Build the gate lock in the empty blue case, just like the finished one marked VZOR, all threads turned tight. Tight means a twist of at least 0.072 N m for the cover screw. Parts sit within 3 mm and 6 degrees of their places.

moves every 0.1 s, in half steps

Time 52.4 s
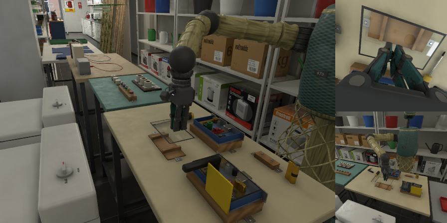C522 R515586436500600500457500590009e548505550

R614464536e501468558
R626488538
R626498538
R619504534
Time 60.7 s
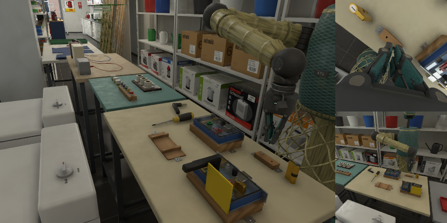C522 R585583415500600499418500558008e553499528

R450464564503414500500e481504578
R450480564503414500500
R450494564503414500500
R450498564501414499500
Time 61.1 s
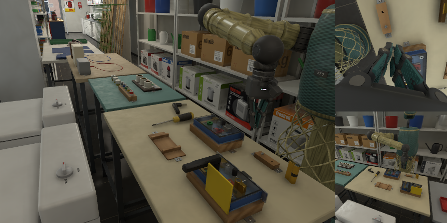C522 R574578429501600501400501497008e550500544

R450500564500414500500
R449500565501412501500e491520571
R450500564501412501500
R450502564503414500500
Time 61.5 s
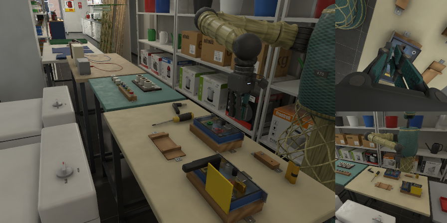C522 R563578443500600501422501437008e548504560

R450504564501414501500
R452508562501414501500
R459518555501426501500
R467530544503440503500e500528542
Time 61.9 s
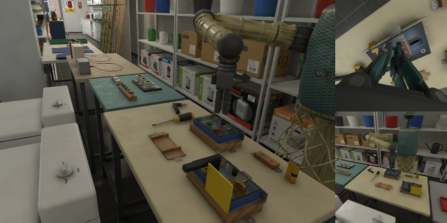C522 R553580456500600501471501404008e548506574

R482534524501464501500e499528521
R491530508501486501500
R499518501
R501504499500500500500
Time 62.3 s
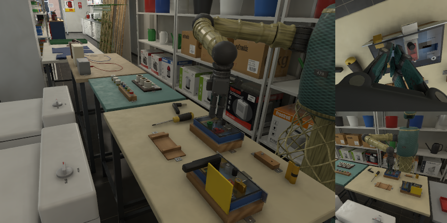C522 R550586459498600502488502401008e548510577

hold
hold
hold
hold
R501500499
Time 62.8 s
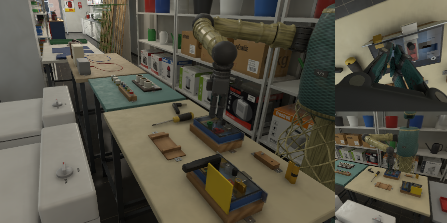C522 R551586459499600502488502401008e548510577

R503500497
hold
hold
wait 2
R500502500
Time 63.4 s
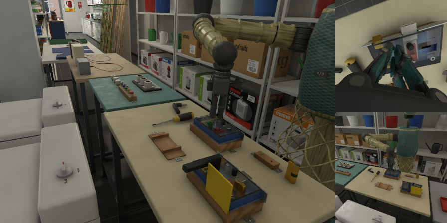C522 R551586459499600502488502401008e548510577

R501504501
R501506501
R500504500
R500504500
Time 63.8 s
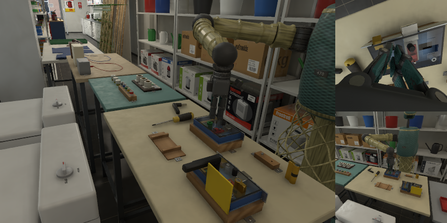C522 R551587459499600502488502401008e548511577

hold
R500502500
R500502500
R501504499
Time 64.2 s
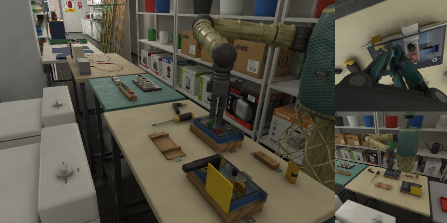C522 R551588459499600502488502401008e548511577

R501504499
hold
R500502500
R500504500
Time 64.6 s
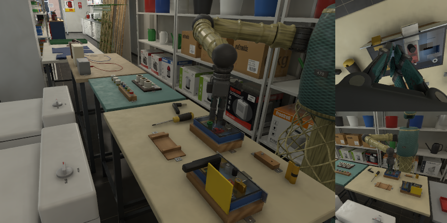C522 R551588459499600502488502401008e547511577

R500504500
hold
R501502499
R501504499
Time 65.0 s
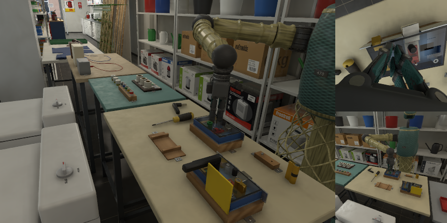C522 R551589459499600502488502401008e547512577

hold
R500500500
hold
hold
hold
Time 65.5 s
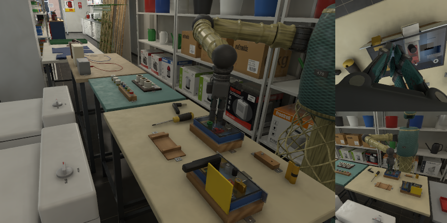C522 R551589459499600502488502401008e547512577

hold
hold
R501500501500528500500
R503500506500560500500
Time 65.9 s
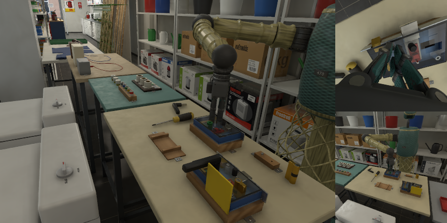C522 R551589460499600502474502404008e548511577

R504500510500582500500
R507500510500596500500e501498507
R508500509500602500500e501498507
R510500507500600500500e501496504
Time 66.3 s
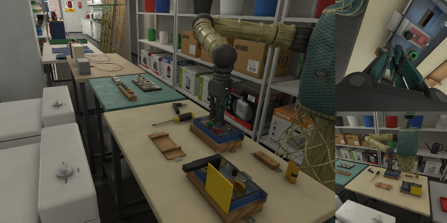C522 R552589462500600503417501444008e548510578

R511500506500600500500e501494504
R513500504500600500500e501494504
R513500501499600499500e501494501
R513500499499600499500e500498500
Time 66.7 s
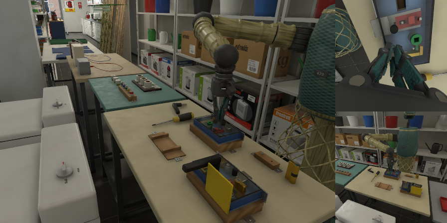C522 R554589462501600502400501505008e548509579

R513500496501600499500e499498499
R513500493501600499500
R511500492499600499500
R510500490499598499500
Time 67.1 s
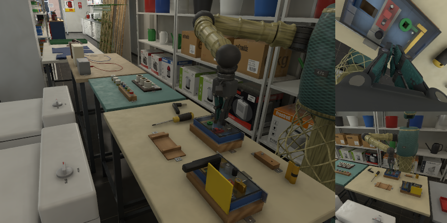C522 R557589461502600501437500578008e548507578

R509500489500598500500e500494494
R507500487500600500500e500496492
R504500487500602500500e500494492
R503500486499600499500e500494489
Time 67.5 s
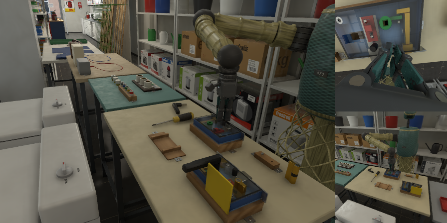C522 R558589459502600500507500600008e548506576

R500498489499588499500e500494492
R500498492500564500510e500494494
R503498497500508500505
R504498504500454500500
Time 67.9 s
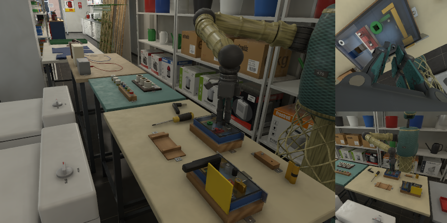C522 R558589457502600500533500595013e548504574

R501498510500418500500
R499500513500402500500e499516516
R499500513500398500500
R496500513500400500500
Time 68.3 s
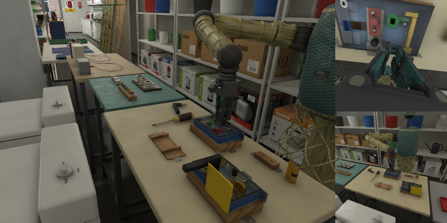C522 R558589460502600501463500593013e548507577

R494498508500400500500
R493500507500400500500e500510508
R493500507500400500500e500512506
R490500507500400500500e500510506
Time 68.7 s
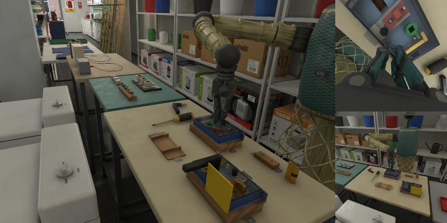C522 R556589462502600502410501543013e548508579

R487498504500400500500e500506503
R487500501500400500500e499510501
R489500500500400500500e499510499
R489500497500400500500e499508496
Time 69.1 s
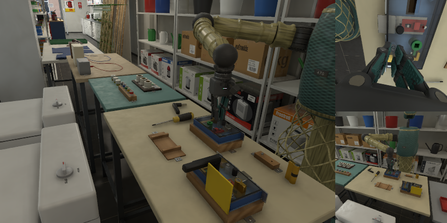C522 R553589462501600502404502471013e548510579

R489500494501400501500e499506493
R489500491501400501500e499504493
R493500490500398500500e499504493
R494500489500400500500e499504493
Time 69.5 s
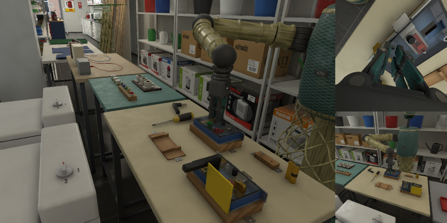C522 R551589460499600502450502413013e548511578

R496500490500412500500e499504493
R499502493500434500500e499506493
R500502494500466500500
R500502497500490500500
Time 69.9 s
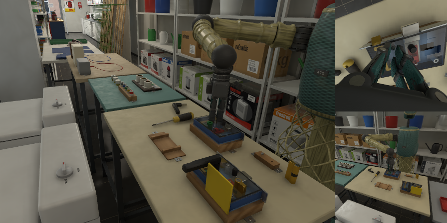C522 R551589459499600502488502401013e547512577

R500504500
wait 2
R501500499
R501498499
R500496500
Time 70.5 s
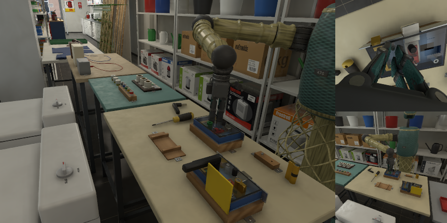C522 R551589459499600502487502401013e547512577

R501498501500504500487
R501498504500528500500
R503500506500556500500
R506500508500580500500
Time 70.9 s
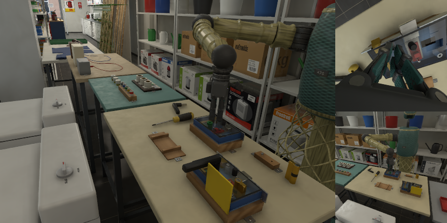C522 R551589460499600502467502406008e548511577

R507500510500596500500e501500507
R508500509500602500500e501500507
R510500507500602500500e501496504
R511498506500600500500e501494504
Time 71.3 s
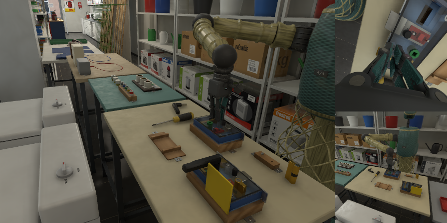C522 R552589462500600502417501444008e548510579

R514498503500600500500e501494501
R514498500501600499500e500496500
R513498499501600499500
R513498496500600500500
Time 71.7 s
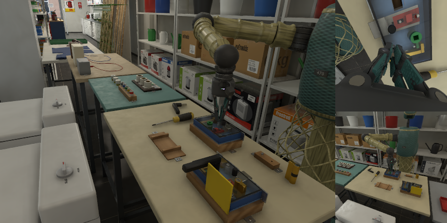C522 R555589462501600503403501524008e548509579

R513498493500600500500
R511498492499600499500e500498497
R510498490499598499500e500498497
R509498489500598500500e500494494
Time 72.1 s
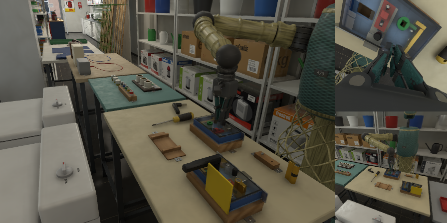C522 R557589461502600501445500583008e548507578

R507498487500600500500e500492492
R504498487500602500500e500492492
R503498486499600501500e500490492
R500498489499588501500e500494492
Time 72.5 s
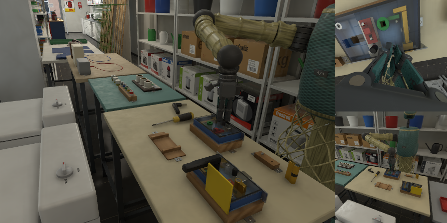C522 R558589458502600500516500599008e548506575

R500498492500564500510e500494494
R501498499500508500505
R504498504500454500500
R501500510500418500500
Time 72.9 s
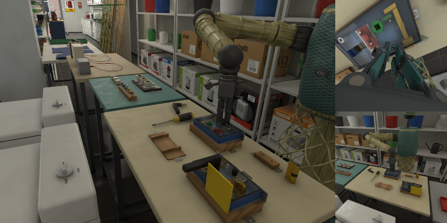C522 R558589458502600500526500596013e548505575

R500500511500402500500e500510514
R499500513500398500500e500514514
R496500513500400500500e500512514
R494498511500400500500e500510511
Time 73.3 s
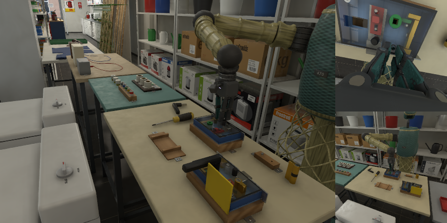C522 R557589460502600501455500589013e548507577

R494498508500400500500e500506508
R492500506500400500500e500506506
R489500506500400500500e500506503
R489500506501400499500e499512504
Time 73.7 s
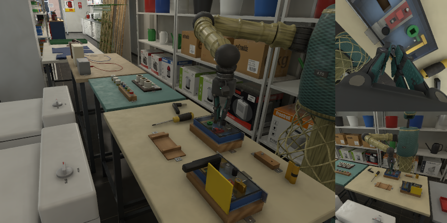C522 R556589462502600502406501535013e548509579

R489500503500400500500
R487500499500400500500
R487500496500400500500
R490500493500400500500e499508493
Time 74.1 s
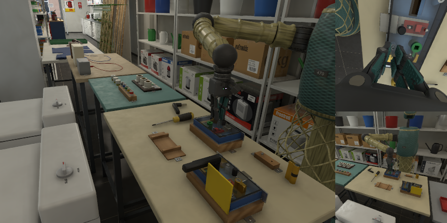C522 R553589462501600503408502462013e548510579

R492500491500400500500e499508496
R492500491500398500500e499506493
R493500490501400501500e499504493
R497500489500412503500e499504493
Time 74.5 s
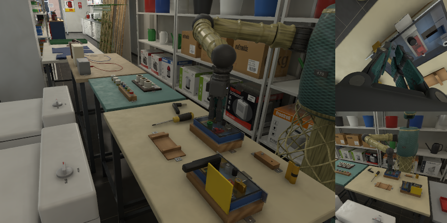C522 R551589460499600503458502409013e548511577

R500500492500442500487e499504496
R500500500500498500500
R503500506500552500500
R506500508500584500500
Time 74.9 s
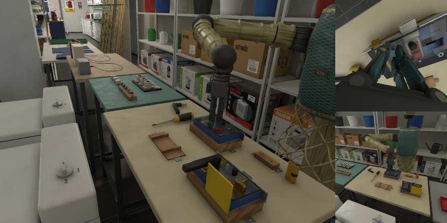C522 R551589460499600502464502407013e548511577

R507500510500598500500e501498510
R508498509500602500500e501500510
R510498507500602500500e501496507
R511498506500600500500e501492504
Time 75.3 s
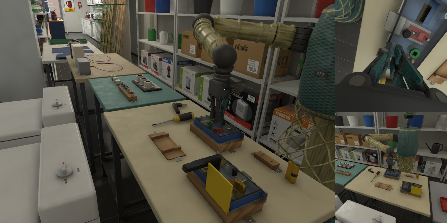C522 R553589462500600503411501455008e548510579

R513498504500600500500e501494504
R513498501500600500500e500498503
R513498499499600499500
R513498496499600499500
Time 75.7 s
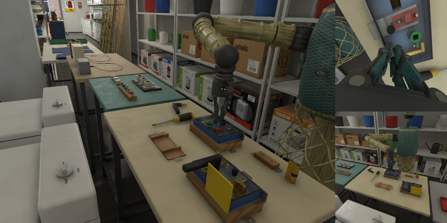C522 R555589462501600502404501528008e548509579

R513498493500600500500
R511498492500600500500e500496494
R510498490500598500500
R509498489499598499500
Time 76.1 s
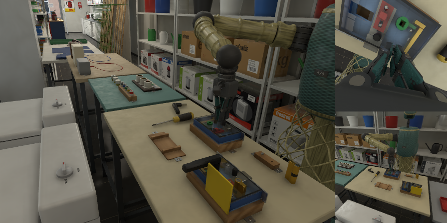C522 R557589461502600501448500585008e548508577

R507498487499600499500
R504498487500604500500e500494492
R501498487500598500500e500494492
R500498489500584500500e500494492
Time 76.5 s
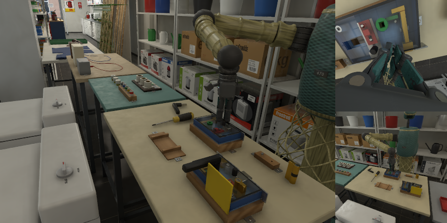C522 R558589458502600500519500598008e548506575

R500498492500564500510e500494494
R501496496500534500505
hold
hold
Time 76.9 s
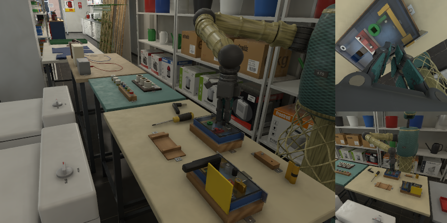C522 R558589457501600500547499588013e548505574

hold
hold
R501500499
R501500499499498501500
R501500501499476501500
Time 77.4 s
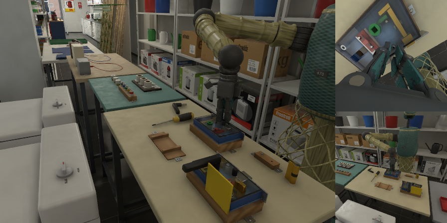C522 R558589457501600499545500589013e548505574

R501500507499448499500
R501500510500424500500e499514513
R500500511500410500500
R500500511500404500500
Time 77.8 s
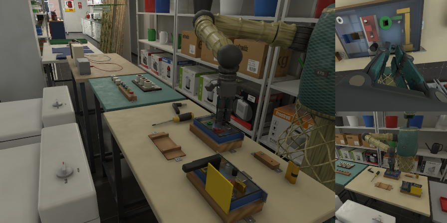C522 R558589459502600500488501599013e548507577

R500498511500400500500
R497498511500400500500e500512508
R493500510500400500500e500512506
R490500507500400500500e500508506
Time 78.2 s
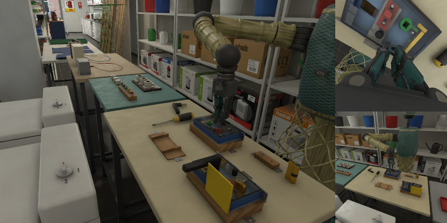C522 R557589461502600501424501565013e548508579

R490500507500400500500e500508503
R490500504501400501500e499510501
R489500503501400501500
R487500499500400500500
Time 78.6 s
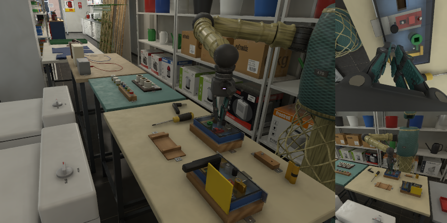C522 R554589462501600503400501496013e548510579

R489500497500400500500
R490498496500400500500e499510496
R489498494500400500500e499512496
R489502491500398500500e499508493
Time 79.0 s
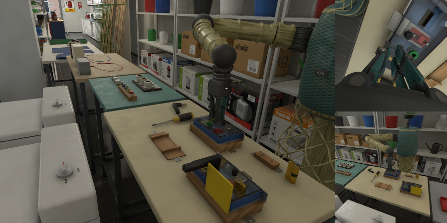C522 R552589461500600503429502429013e548511579

R493502490500398500500e499504490
R497500489500408500500e499504490
R499500490500426500487e499504493
R500500497500476500500e500500497
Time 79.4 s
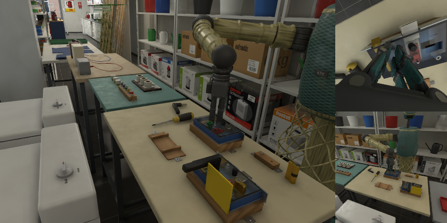C522 R551589459499600502479502402012e547512577

R501500504500532500500
R504500507501574501500e500500506
R507500510501594501500
R508500509500602500500
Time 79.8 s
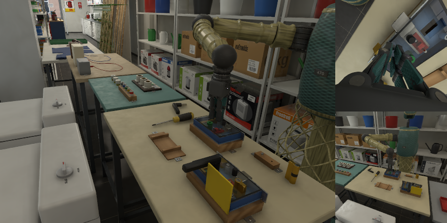C522 R551589461499600503439502420008e548511578

R510500507500602500500
R511500506500600500500e501498507
R513500504500600500500e501498507
R513500501500600500500e500500503
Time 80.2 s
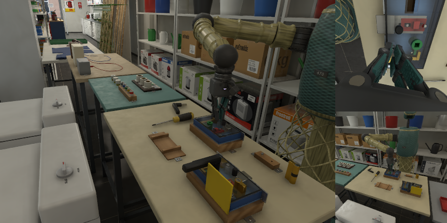C522 R554589462501600503400501493008e548510579

R513500499500600500500
R514500497499600499500
R511500494499600499500
R511500492499598499500e500498494
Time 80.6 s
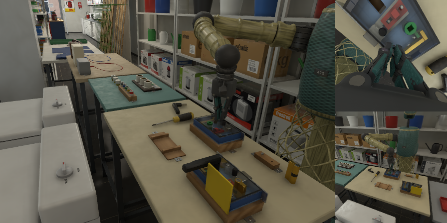C522 R556589462502600501422501562008e548508579

R510500490500598500500e500498494
R509500489500600500500e500494492
R507500487499600499500e500492492
R504500487499600499500e500492492
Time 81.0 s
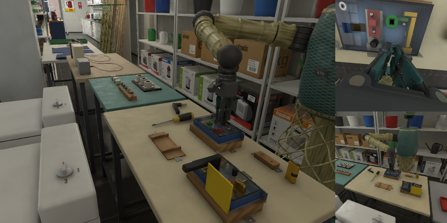C522 R558589459502600500484500599008e548507577

R503500486499598499500e500492489
R500498489500588500500e500494492
R499498490500574500510
R501498496500526500505
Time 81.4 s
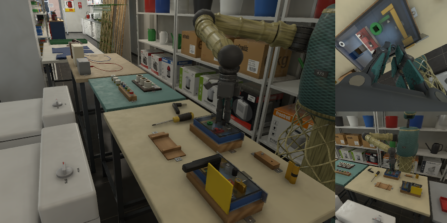C522 R558589457501600499542500591018e548506575

R503498503500468500500
R501500510500428500500
R500500511500408500500e500510514
R500500511500400500500e499518516
